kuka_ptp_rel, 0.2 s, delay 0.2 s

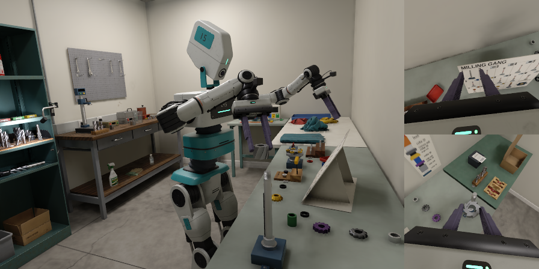R joints 92 49 -68 109 -119 115 88, 527 -327 1115, 42 -39 -82, -67 -74 0, 49. L joints 91 61 -64 95 -106 95 38, 570 381 1120, 47 7 -88, 14 -99 0, 48. Torso joints 378. Base. Camera 938 -1065 1325, -65 73 -19, 75 65 -7

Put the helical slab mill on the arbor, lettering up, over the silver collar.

R: PTP_REL {A1 2.48, A2 1.42, A3 -3.43, A4 -2.73, A5 0.44, A6 -3.51, A7 -2.00}
R: GRIP(39.4)
L: PTP_REL {A1 0.27, A2 -0.22, A3 0.04, A4 -0.22, A5 0.03, A6 0.30, A7 -0.06}
SET_torso({t1 -2.1})
